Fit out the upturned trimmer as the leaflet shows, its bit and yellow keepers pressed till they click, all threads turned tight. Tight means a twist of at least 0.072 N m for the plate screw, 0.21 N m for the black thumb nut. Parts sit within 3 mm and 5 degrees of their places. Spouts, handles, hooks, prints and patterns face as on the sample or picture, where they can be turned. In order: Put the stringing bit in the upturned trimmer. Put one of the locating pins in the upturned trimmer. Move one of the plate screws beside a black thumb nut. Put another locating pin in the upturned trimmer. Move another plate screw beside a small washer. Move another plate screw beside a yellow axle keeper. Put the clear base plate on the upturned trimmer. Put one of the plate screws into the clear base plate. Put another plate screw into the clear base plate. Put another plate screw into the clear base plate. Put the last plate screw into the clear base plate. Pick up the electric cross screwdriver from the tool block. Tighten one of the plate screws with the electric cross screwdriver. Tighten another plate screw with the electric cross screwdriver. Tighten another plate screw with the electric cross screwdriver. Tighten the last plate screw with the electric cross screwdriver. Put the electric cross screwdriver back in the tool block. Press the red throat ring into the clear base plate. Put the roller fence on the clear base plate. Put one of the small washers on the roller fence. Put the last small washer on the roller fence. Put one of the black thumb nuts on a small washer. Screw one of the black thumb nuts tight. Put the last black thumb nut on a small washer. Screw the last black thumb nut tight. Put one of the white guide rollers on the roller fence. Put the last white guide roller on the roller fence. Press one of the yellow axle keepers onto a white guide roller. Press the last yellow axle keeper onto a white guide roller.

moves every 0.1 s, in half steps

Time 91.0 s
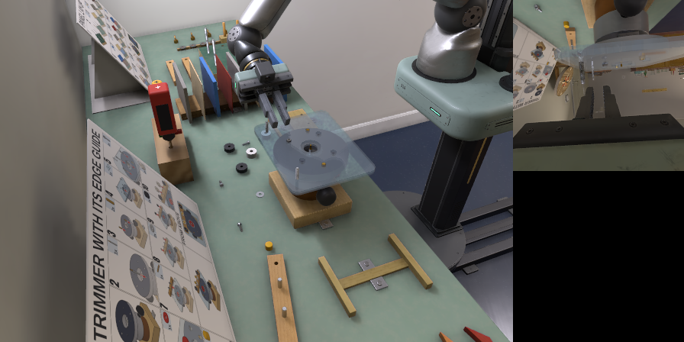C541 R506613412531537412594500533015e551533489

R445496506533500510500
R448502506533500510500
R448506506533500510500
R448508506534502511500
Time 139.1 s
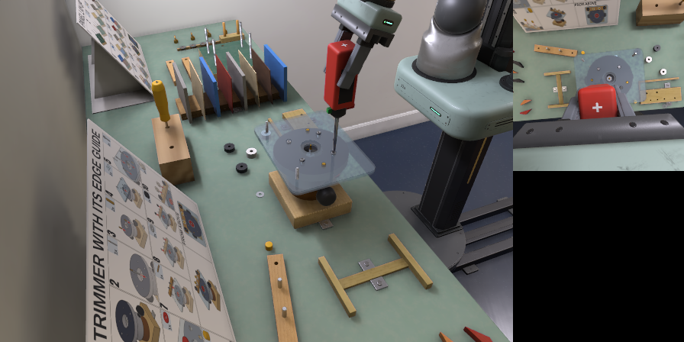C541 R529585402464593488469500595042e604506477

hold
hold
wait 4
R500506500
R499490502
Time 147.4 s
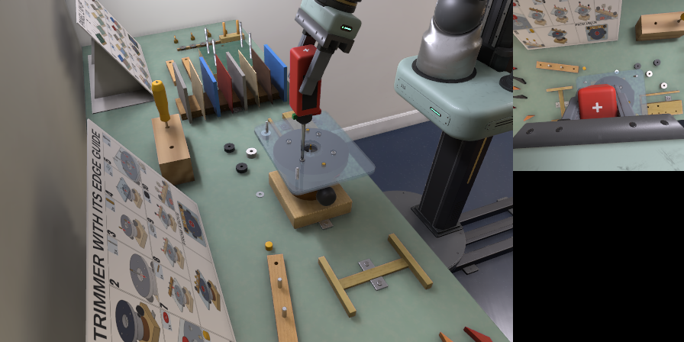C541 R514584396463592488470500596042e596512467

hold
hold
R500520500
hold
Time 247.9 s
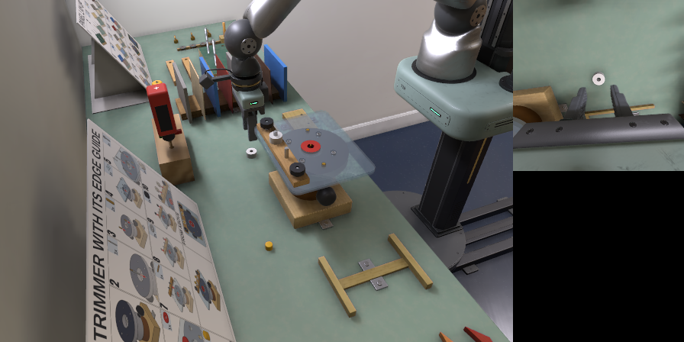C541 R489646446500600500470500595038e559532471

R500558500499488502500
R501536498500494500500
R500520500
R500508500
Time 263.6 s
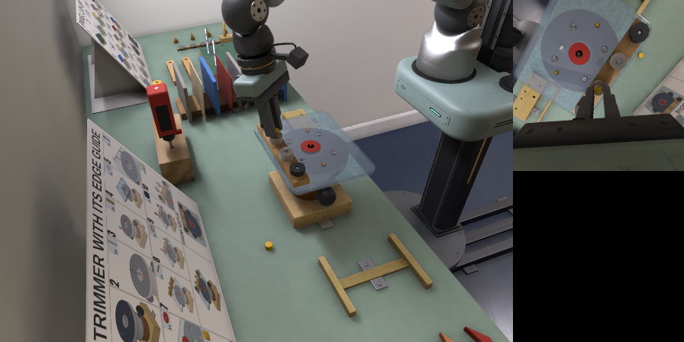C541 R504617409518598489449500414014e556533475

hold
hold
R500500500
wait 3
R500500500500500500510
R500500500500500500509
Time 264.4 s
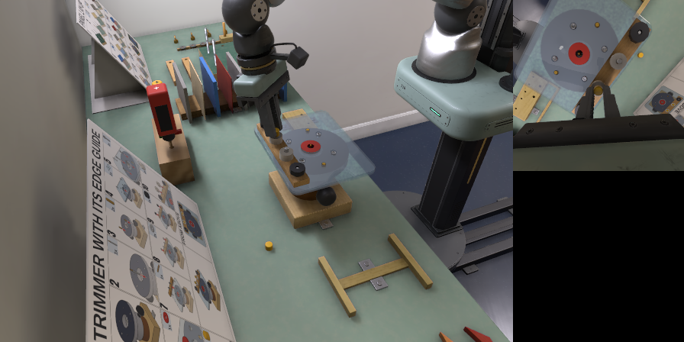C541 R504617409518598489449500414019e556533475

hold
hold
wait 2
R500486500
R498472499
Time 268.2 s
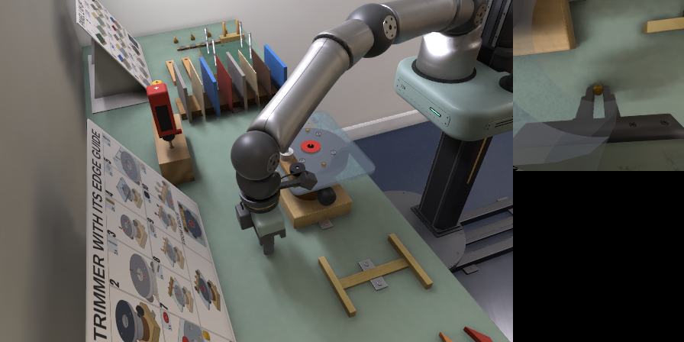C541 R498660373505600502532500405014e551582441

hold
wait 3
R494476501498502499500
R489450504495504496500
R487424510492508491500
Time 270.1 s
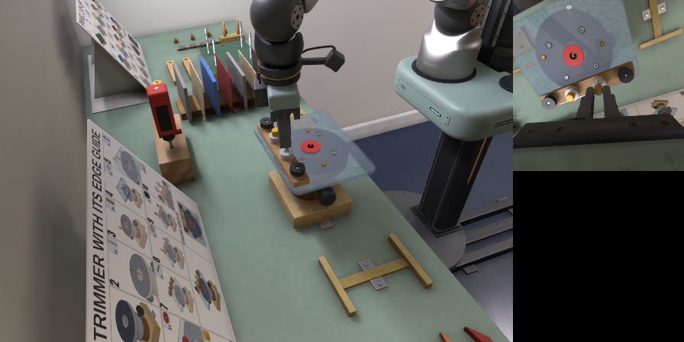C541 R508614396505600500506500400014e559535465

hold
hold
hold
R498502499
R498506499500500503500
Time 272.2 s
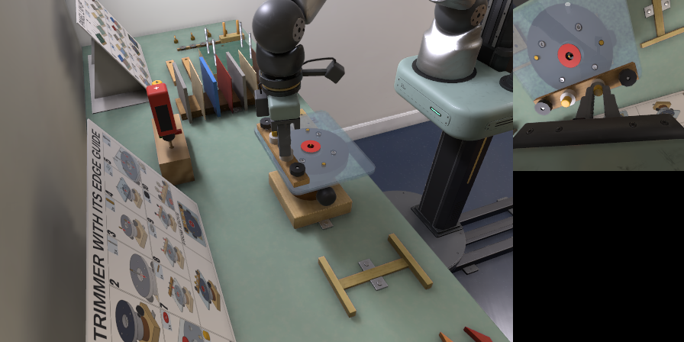C541 R508618396504600500506500400014e559536465

R499510502
R500496500
R500494500
R500494500
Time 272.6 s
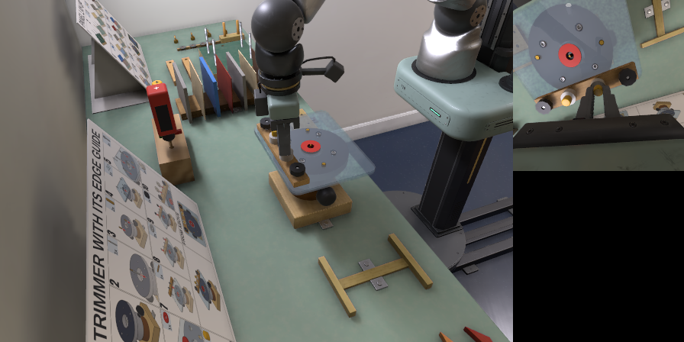C541 R508617396504600500506500400014e559536465

hold
hold
R500500500500500500510
R500500500500500500509
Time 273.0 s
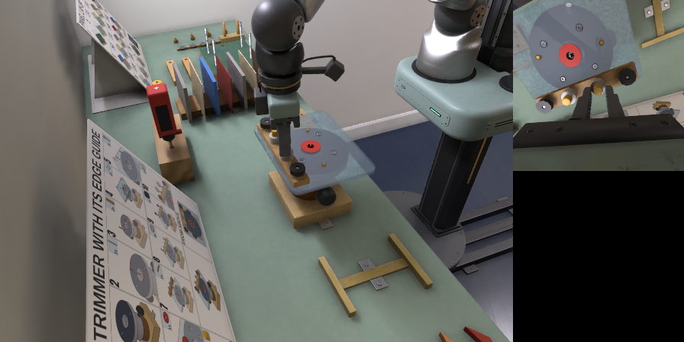C541 R508617396504600500506500400023e559536465

hold
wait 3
R500486500500500503500
R500476500498500506500
R504482501498500506500
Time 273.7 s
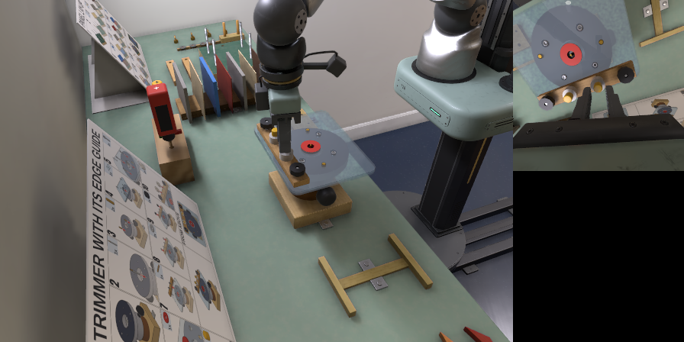C541 R508614396502600500506500400023e560534465

R506494502500500503500
R506500499
R503500500
hold
hold
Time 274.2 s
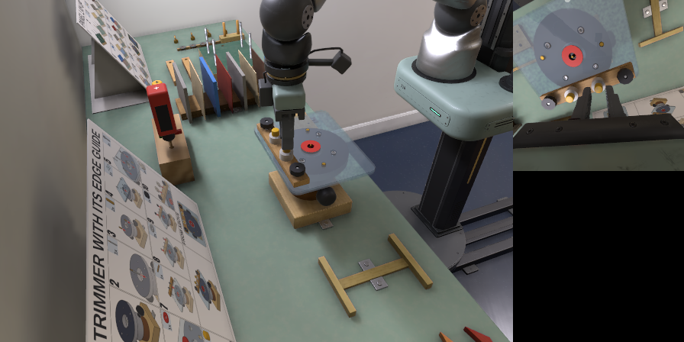C541 R509613396500600500506500400023e561532466

R500502500500500500477
hold
R500502500
R500504500
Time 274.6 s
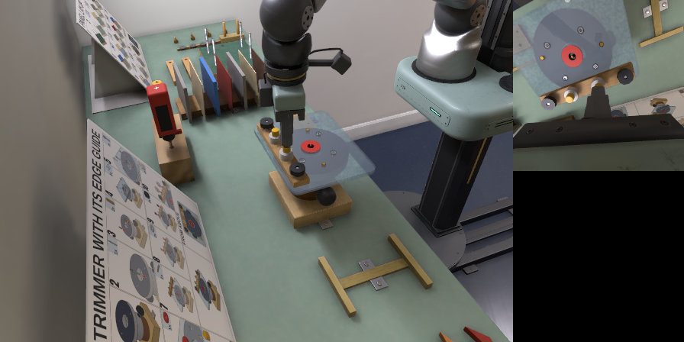C541 R509613396500600500506500400000e561533466

R500506500
R500510500
R500516500
R500520500
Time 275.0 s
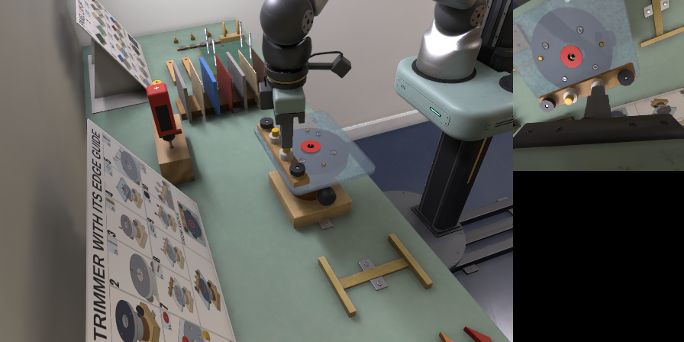C541 R509615396500600500506500400000e561533466

R500528500
R500532500
R500534500
hold
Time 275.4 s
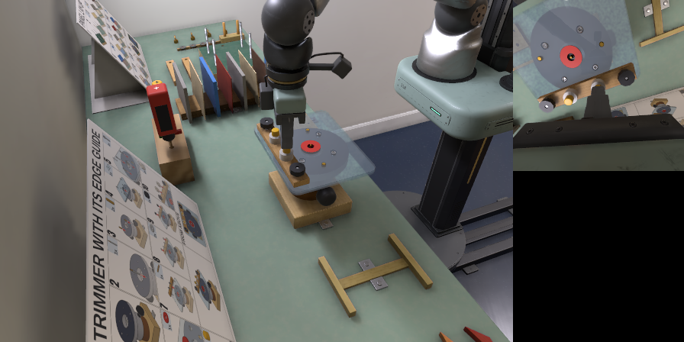C541 R509615396499600499506499400000e561533466

R500532500
hold
R500528500
R500508500
R502482501
R512444504
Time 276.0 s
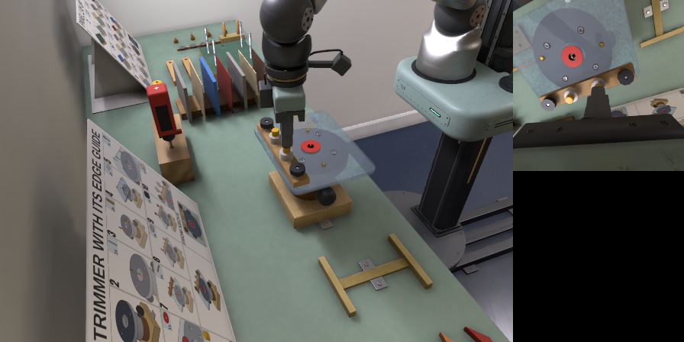C541 R509612396500600500506500400000e561533466

R526416509
R530428510
R526450509
R518470506
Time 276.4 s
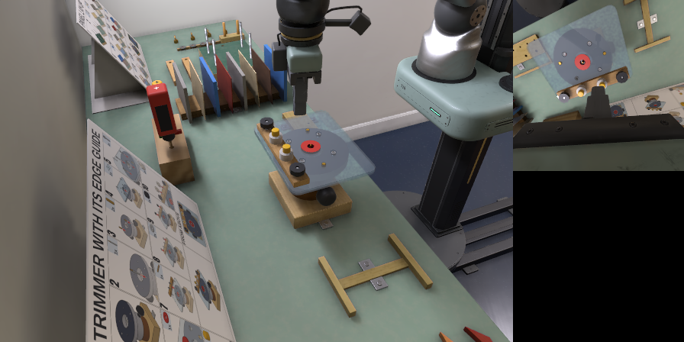C541 R515598398500600500506500400000e568525470

R510484503
R504492501
hold
hold
R500502500
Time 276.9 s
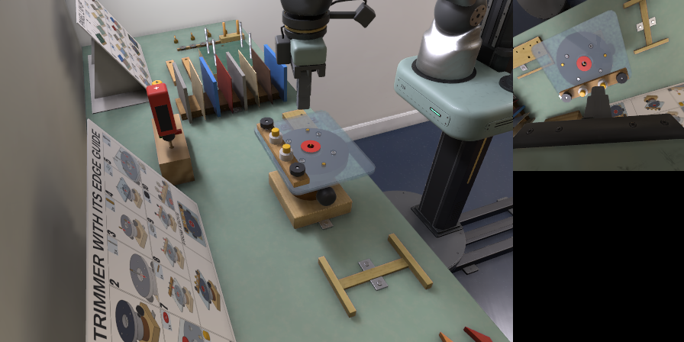C541 R516596398500600500506500400000e569524470

R500502500500500500540
R500502500500500500540
R500500500500500500535
R500500500
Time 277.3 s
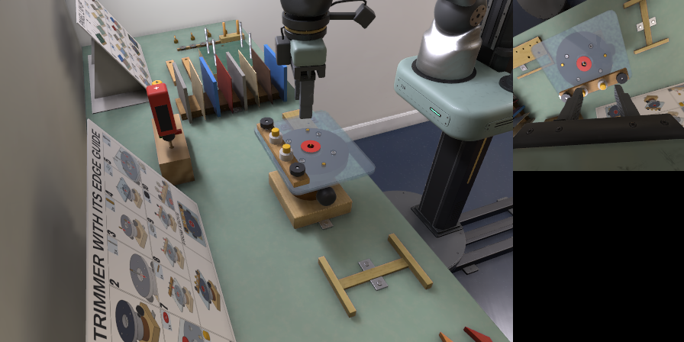C541 R516596398500600500506500400050e569524470

hold
hold
hold
hold
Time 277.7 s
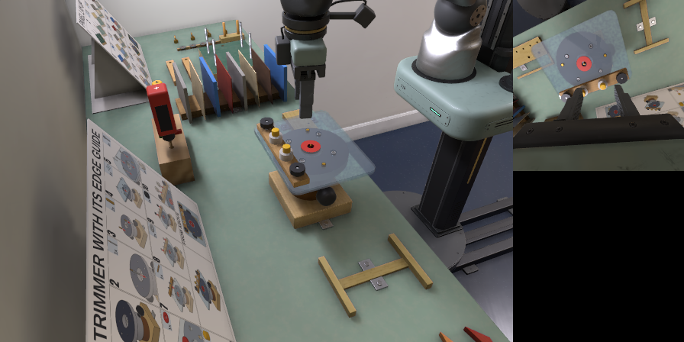C541 R516596398500600500506500400050e569524470

hold
hold
hold
hold
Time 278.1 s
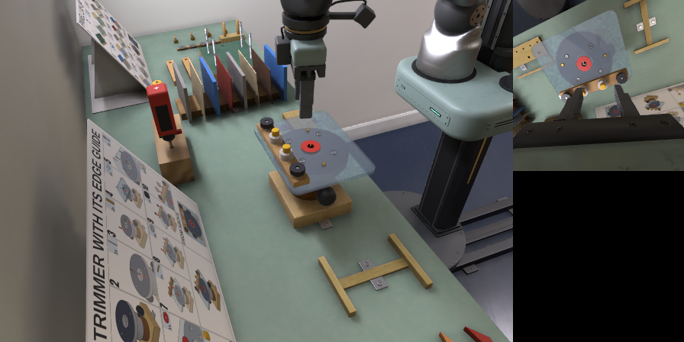C541 R516596398500600500506500400050e569524470

done
